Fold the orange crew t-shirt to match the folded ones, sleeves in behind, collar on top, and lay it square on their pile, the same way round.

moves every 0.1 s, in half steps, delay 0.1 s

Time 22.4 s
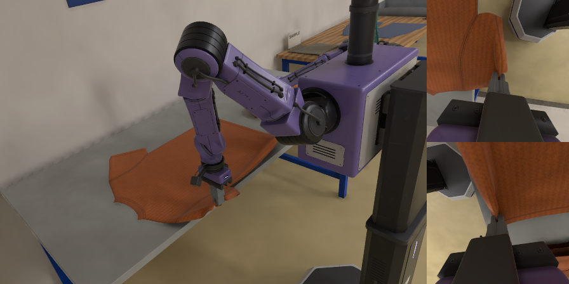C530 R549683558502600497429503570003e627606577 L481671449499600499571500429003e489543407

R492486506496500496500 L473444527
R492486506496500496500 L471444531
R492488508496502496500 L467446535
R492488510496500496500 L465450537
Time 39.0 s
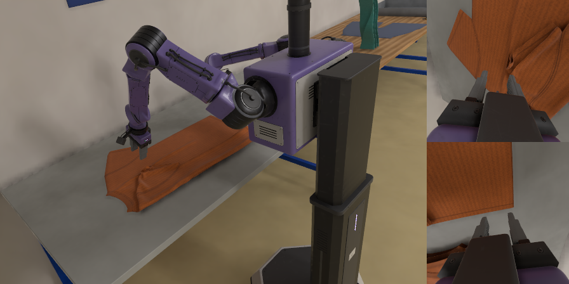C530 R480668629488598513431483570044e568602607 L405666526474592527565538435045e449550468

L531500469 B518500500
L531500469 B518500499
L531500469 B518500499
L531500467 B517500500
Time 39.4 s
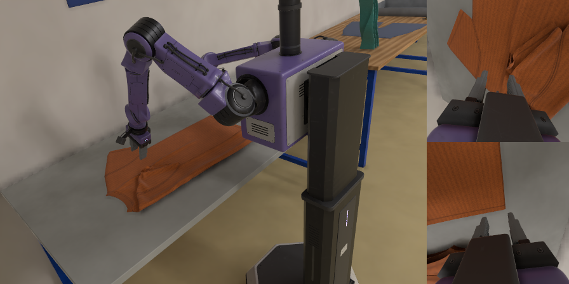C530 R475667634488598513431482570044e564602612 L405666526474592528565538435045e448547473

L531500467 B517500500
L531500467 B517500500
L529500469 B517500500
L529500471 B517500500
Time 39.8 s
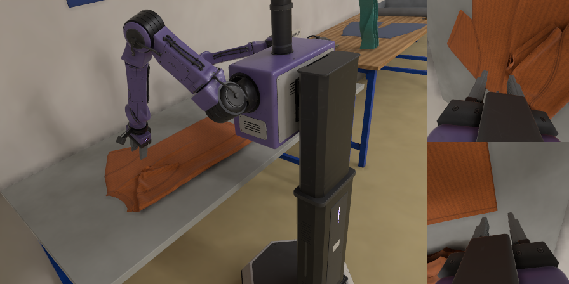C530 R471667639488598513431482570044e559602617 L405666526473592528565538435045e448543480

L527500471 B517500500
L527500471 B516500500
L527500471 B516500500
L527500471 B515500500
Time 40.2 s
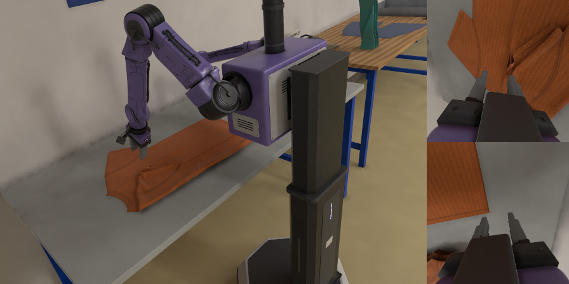C530 R465668645488598513431483570044e553602623 L404666526474592527565538435045e447540489

L527500473 B515500500
L525500473 B514500500
L523500475 B514500500
L523500475 B513500500
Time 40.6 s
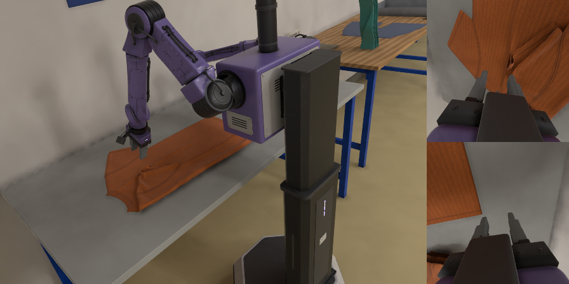C530 R461668650488598513431482570044e549602628 L405666526474592527565538435045e447538496

L523500477e518494513 B513500500
L521500477e518494511 B513500500
L521500477e516496511 B512500500
L519500479e514496509 B511500500
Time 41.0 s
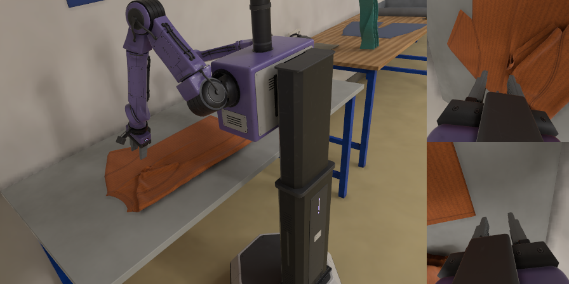C530 R458667653488598513431482570044e546602631 L405666526474592527565538434045e447537500

L519500479e512496510 B510500500
L517500481e512496508 B510500500
L517500483e510498508 B510500500
L515500483e510498506 B509500500
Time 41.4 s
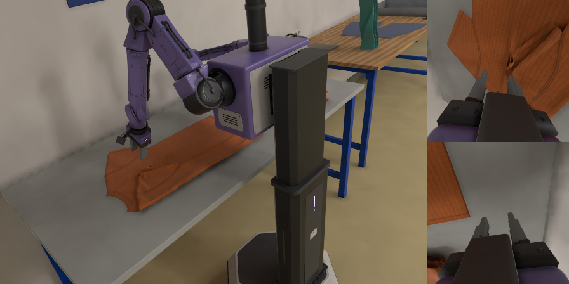C530 R455667656488598513431482570044e543602634 L405666526474592527565538435045e446536505

L513500486e508498506 B508500500
L513500486e508498506 B507500500
L513500486e506498504 B506500500
L512500488e506498504 B506500500
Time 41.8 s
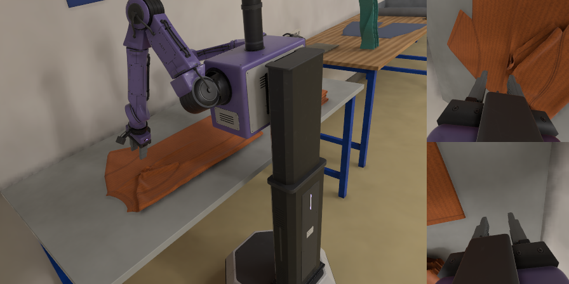C530 R452667659488598513431482570044e540602637 L405666526474593527565538434045e445536510

L510500490e504498502 B505500500
L508500494e504498502 B505500500
L506500494e504500502 B504500500
L506500494e504500502
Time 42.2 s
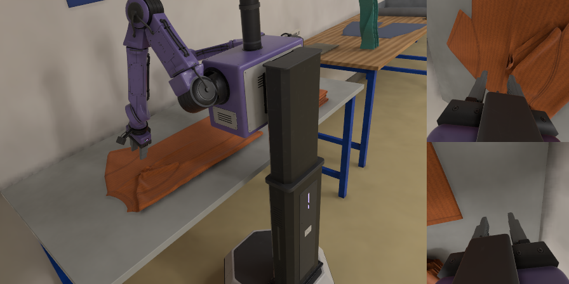C530 R450667661488598513431482570044e539602638 L405666526474592527565538434045e444535511

Le502500502 B502500500
L504498496
hold
hold
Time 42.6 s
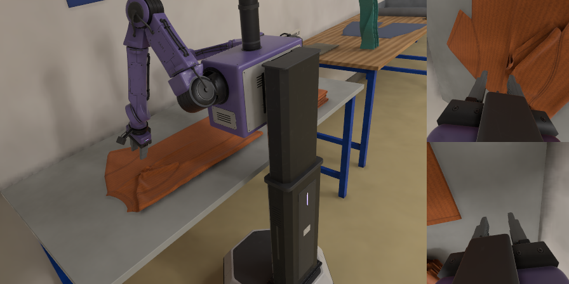C530 R450667661488598513431482570044e538602639 L405666526474592527565538435045e444535512

hold
R517504481496500496497 L502510502492500492495
R533508463492500492500 L504520502483502485489
R544512450490502490496 L502526504479502479500
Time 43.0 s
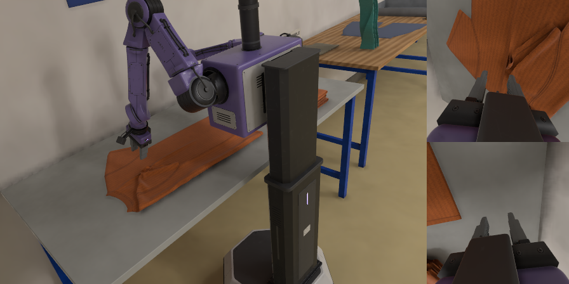C530 R451668660489599512431484570041e540602639 L405667526476594525566535434035e442536509

R546514448490502490494 L502526502477502479496
R546514448490502490500e528506509 L502526502477502481500
R544514452490502490500 L502526502479502481496
R540514457490502492500 L504526504481500483500
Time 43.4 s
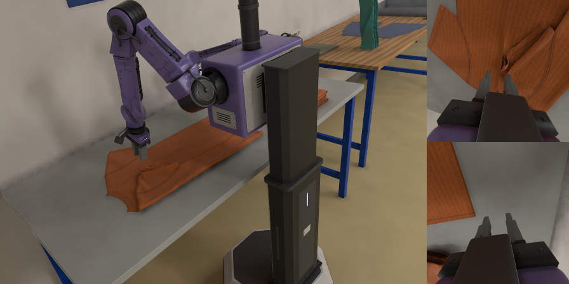C530 R459670651494600506431491571035e545602641 L406672527487598513568518429026e429540494

R539516463492502492497 L504526504483500485500
R535516463494500492500 L502524504486500487500
R531514467494500494500 L502524502488502488497
R525514471496500496500 L502524500492502490500
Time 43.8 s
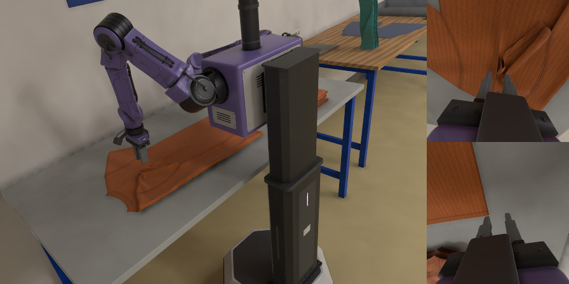C530 R465673645498600502431497572032e549602642 L406676527497600503569505428023e422547491

R521514477 L502526500494500494500
R517514481498502498500 L500524500
R515514483 L502524502
R515514485 L500524500
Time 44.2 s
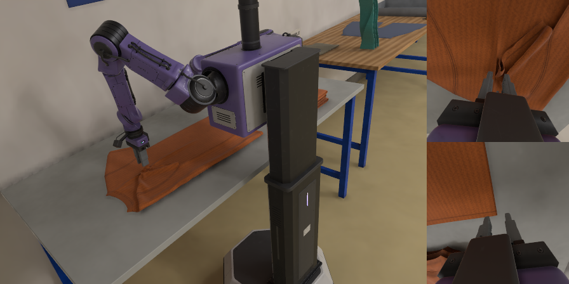C530 R468675641500600500431499573032e551602642 L406680527500600500569500428023e419550493

R513514486e514510501 L500524500
R512514488 L500524500
R510516490 L500524500
R508516494 L502524500
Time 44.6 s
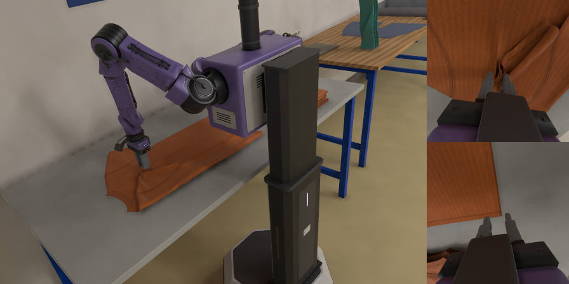C530 R471677639500600500431500573032e553604642 L406684527500600500569500428023e417553496

R506514496 L500522500
R502510496
hold
L500502500
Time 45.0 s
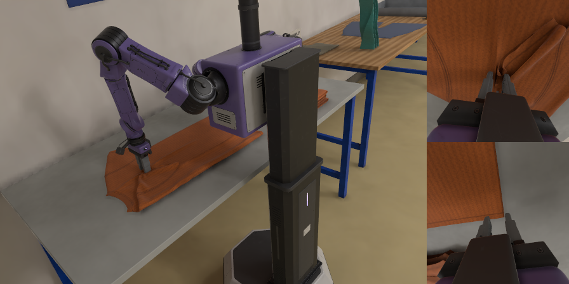C530 R471680638500600500431500573032e553604642 L406688527500600500569500428023e417554499

hold
hold
hold
L502502498500500500492
L502502498500500500485
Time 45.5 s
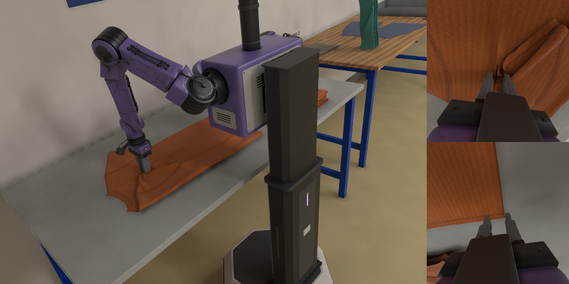C530 R471680638500600500431500573032e553604642 L406688528500600500569500428023e417554499

L504502496
L504500496500500500495
hold
L502500498
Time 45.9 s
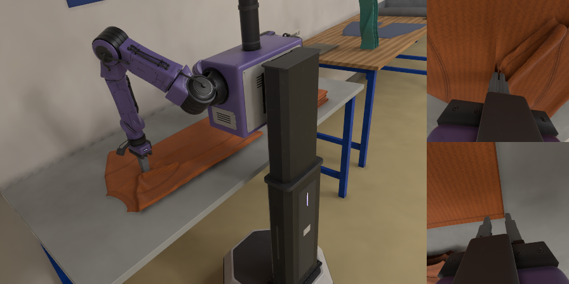C530 R471680638500600500431500573032e553604642 L407688527500600500569500428002e417554499

hold
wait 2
L500498500
L500490500
L498482502
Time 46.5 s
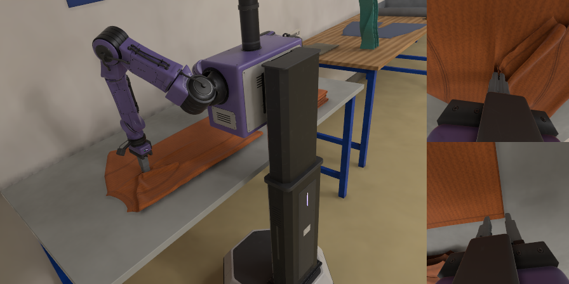C530 R471680638500600500431500573032e553604642 L407688527500600500569500428002e417554500

L494474506
L490472510
L487476514
L487482514
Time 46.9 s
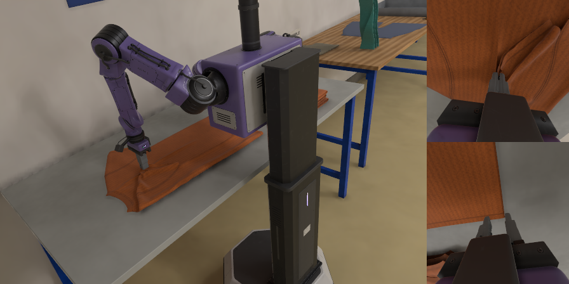C530 R471680638500600500431500573032e553604642 L406683528500600500569500428002e418552495

L488490510
L494496506
hold
hold
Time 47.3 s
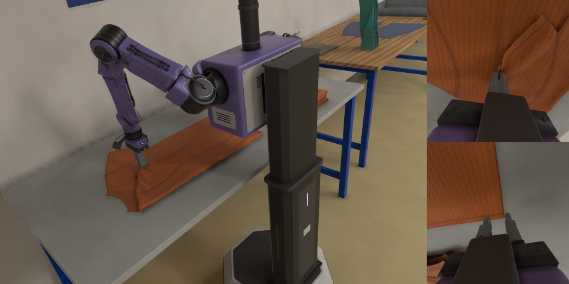C530 R471680638500600500431500573032e553604642 L404682530500600500569500428002e417552494

hold
L500502500494502494500
L498504502488502488500
L496508504479500481500
L494510504475500475500
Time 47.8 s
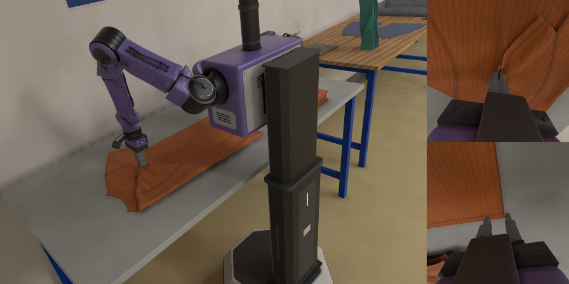C530 R471680638500600500431500573032e553604642 L404683530505600494569492428002e415555494

L494512504469500471500
L494510506467500469500
L494510508467500467500
L494508508467500467500
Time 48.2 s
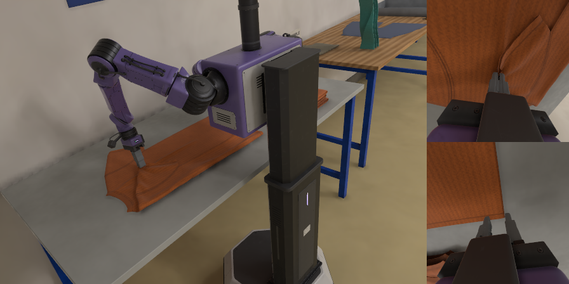C530 R471680638500600500431500573032e553604642 L403685531522595476565468431002e410565499

L494508506469500471500
L496506506473500475500
L498506506479500481500
L498504506485500485510
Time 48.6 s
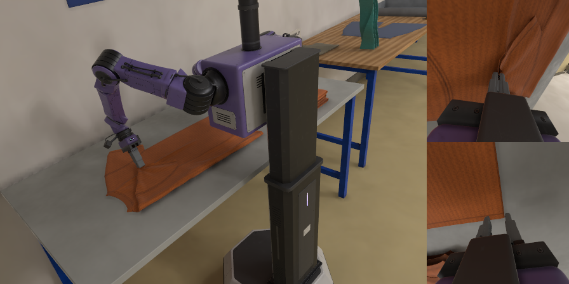C530 R471680638500600500431500573032e553604642 L402686532536585462558447438002e409574507

L498502502492500492506
L498498500496500496505
L498496500
L498494500500500500503
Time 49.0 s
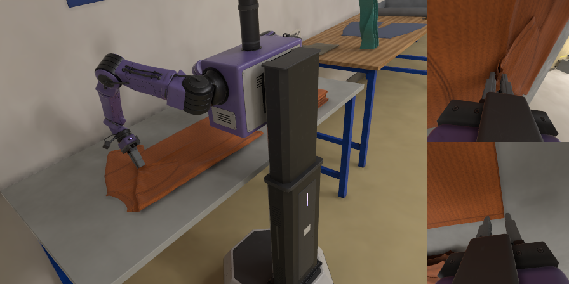C530 R471680638500600500431500573032e553604642 L402686532539582458556443440013e409576509

L496492504
L494490508
L488488512502500502500
L483486517502500502503
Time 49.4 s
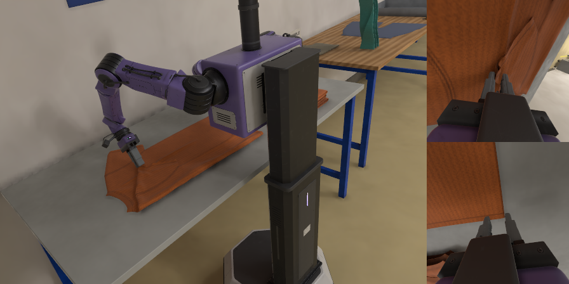C530 R471680638500600500431500573032e553604642 L401684533539582459556443440016e409576510

L479484521504500504500
L475482525504500504503
L469478529506500508500
L463474535510500510503
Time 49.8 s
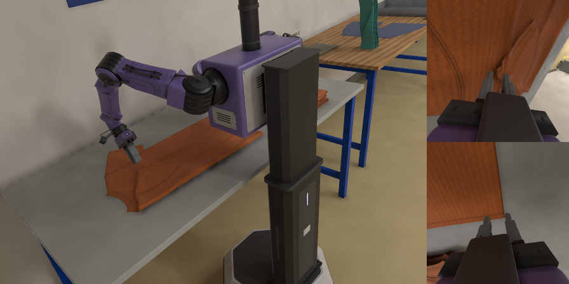C530 R471680638500600500431500573032e553604642 L397681537537584461558446439022e409575510

L456470544514500513500
L448466552519500517503
L440466558521500519500
L436466562523500521500e502488494
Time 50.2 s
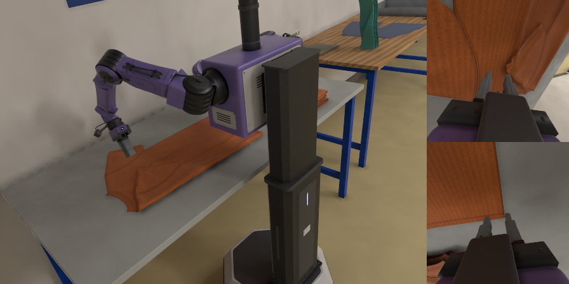C530 R471680638500600500431500573032e553604642 L388676545529590469562457434028e410573510

L438474560523500521500e500496496
L442482558523500521500
R500500500 L444492554521500519500
L448500554519500519503
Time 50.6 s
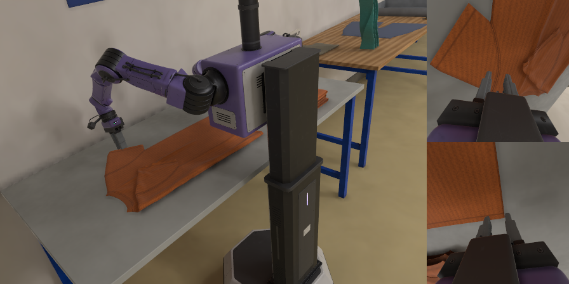C530 R471680638500600500431500573032e553604642 L378673555518596481566474430028e410573510

L448510554517500517500
L448516554517500517500
L448522550517500517500
L450524548517500515500
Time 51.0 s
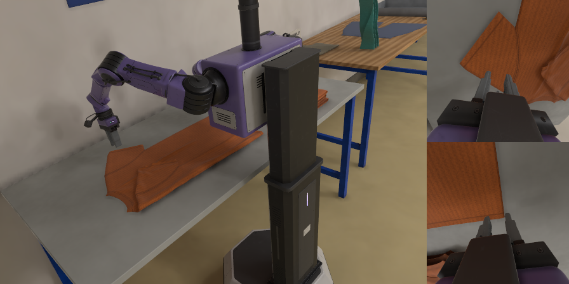C530 R471680638500600500431500573032e553604642 L369675564509599490568487428031e410577514

L456528546516500513500
L459528541514500511500
L467528533510502510500
L475526527506500508500
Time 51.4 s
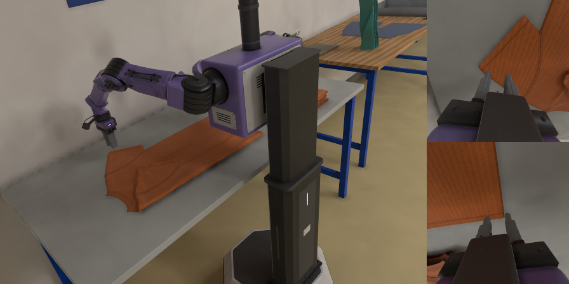C530 R471680638500600500431500573032e553604642 L362679571502600498569497427031e410584517

L483526519504500506500
L488524512
L492524508
L494522506
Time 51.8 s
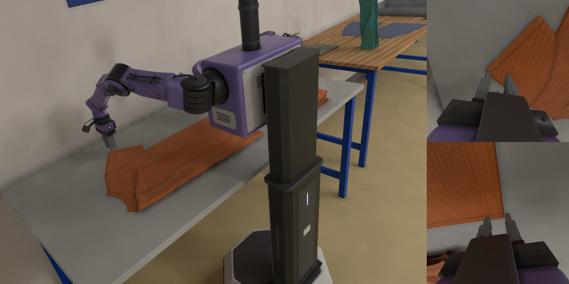C530 R471680638500600500431500573032e553604642 L360683574500600500569500427031e411589520

L494520506
L496516504
hold
hold
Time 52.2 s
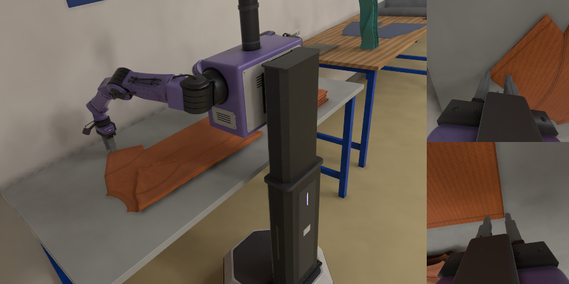C530 R471680638500600500431500573032e553604642 L359686575500600500569500427031e411592521

hold
hold
R502508500500502500500 L500502500
R502516500 L500506498
R504526502 L500510498
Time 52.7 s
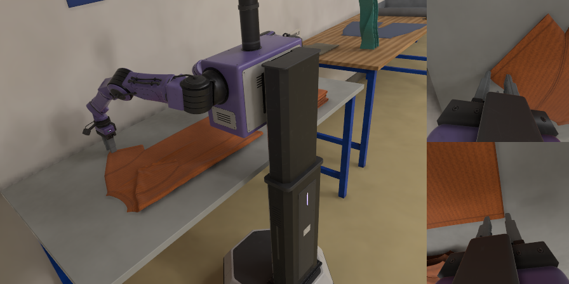C530 R472681638500600500432500573032e553605642 L359687575500600500569500427031e411593521

R504532502 L500512498
R504536502 L500512498
R504536500e498524496 L500512498
R504530500500502500500 L500510498
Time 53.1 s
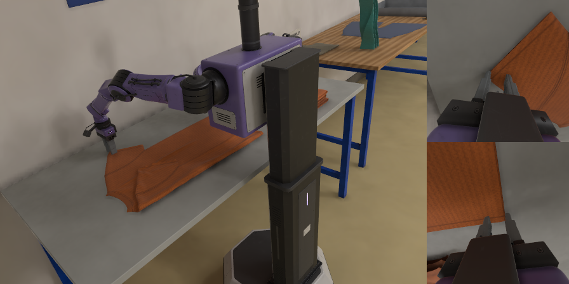C530 R472686638500600500432500573032e552607642 L359689574500600500569500427031e411594522

R504524500 L500508498
R502514502
hold
hold
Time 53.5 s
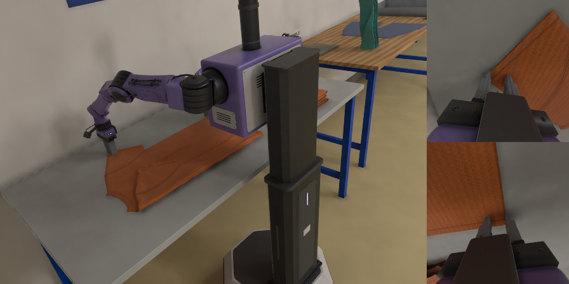C530 R473690638500600500433500574032e553609642 L359690574500600500569500427031e411595522

hold
R500500500
R500502500 L500502500
R500506500 L500506500
R500508500 L500508500
R500508500 L500508500
R500508500 L500510500
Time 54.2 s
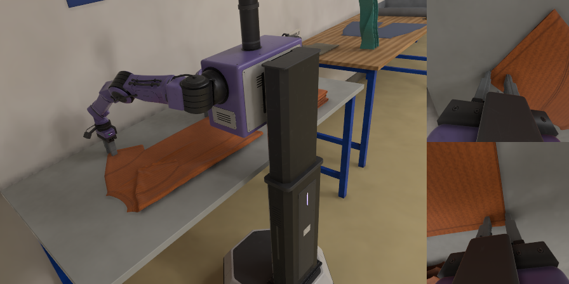C530 R473690638500600500433500574032e552610641 L359690574500600500569500427031e411596522

hold
R500506500 L500508500
R500506500500500500492 L500508500500500498493
hold
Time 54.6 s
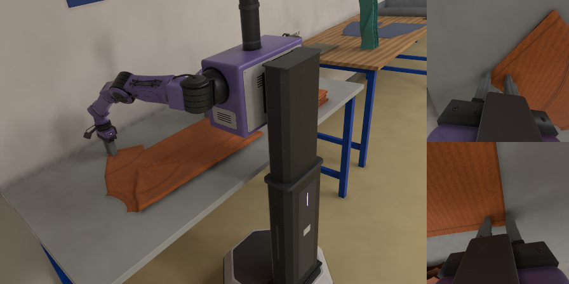C530 R473690638500600500433500574031e552610641 L359690574500600500569500427031e411596522

hold
R500506500500500500503
R500506502500500500497 L500508498500500500496
hold
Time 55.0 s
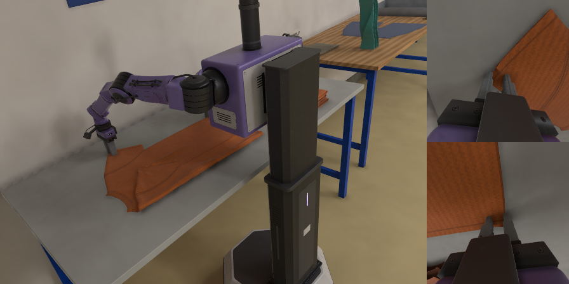C530 R473690638500600500433500574027e552610641 L359690574500600501569500427025e411596522

hold
hold
R500506502500500500493 L500508500498500500494
hold
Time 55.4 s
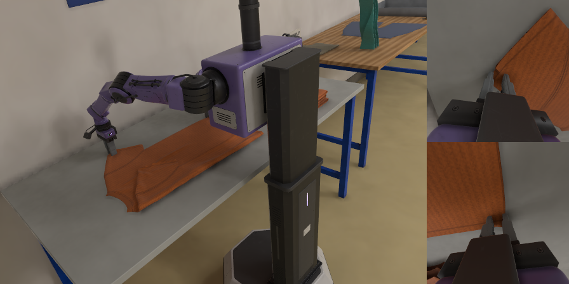C530 R473690638500600500433500574015e552610641 L359690574500600501569501427015e411596522

R498506502500500500496 L500508500498500500495
hold
R498508502500500500495 L500510500500500500497
hold
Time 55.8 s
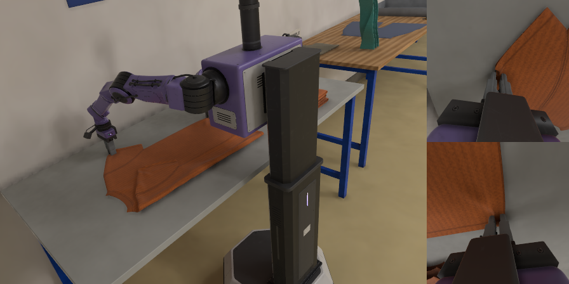C530 R473690638500600500433500574012e552610641 L359690574500600500569500427010e411596522

R500506500 L500508498500500500495
hold
hold
L498510500
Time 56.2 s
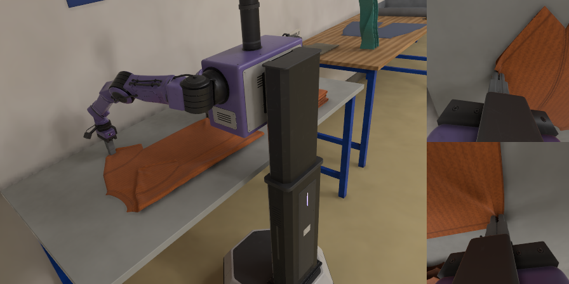C530 R473690638500600500433500574005e552609641 L359690574500600501569501427001e411596522

hold
L500508500
hold
R500508500
L500510498
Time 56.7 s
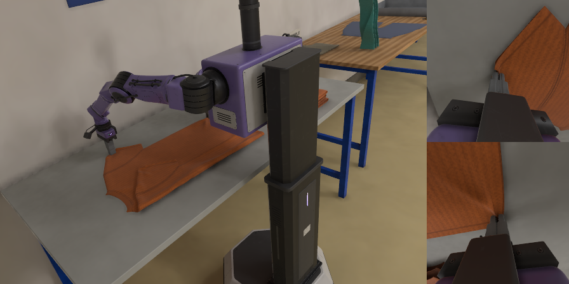C530 R473690638500600500433500574005e552609642 L359690574500600501569501427001e411596522

hold
R500506502
hold
hold
hold
R500508500 L500508500
hold
L500510500
R500506500
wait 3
R500508502
hold
hold
L500508500
R500506500
L500510500
hold
R500508500
hold
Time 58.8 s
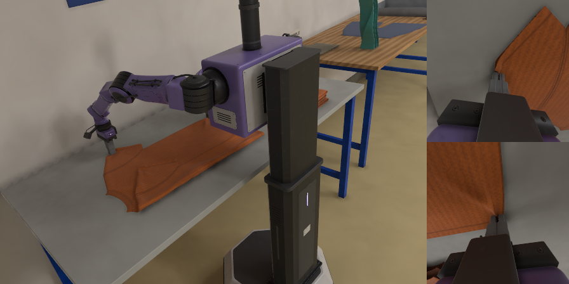C530 R473690638500600500433500574005e552609642 L359690574500600501569501427001e411596522

hold
hold
hold
R500506502
hold
hold
R500508500 L500508498
hold
hold
L500510500
R500506500
hold
hold
R500508502
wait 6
R500506500
hold
R500508500
hold
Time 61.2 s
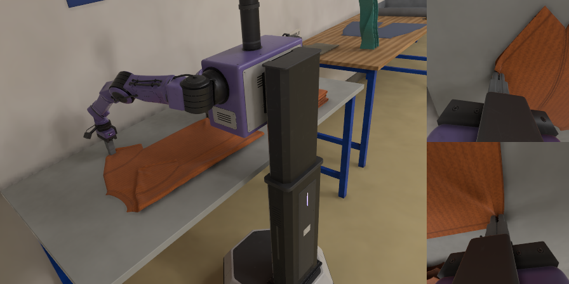C530 R473690638500600500433500574005e552609642 L359690574500600501569501427001e411596522

hold
L500502500
L500494498
L500488498
L502484496500500500519
L506484494
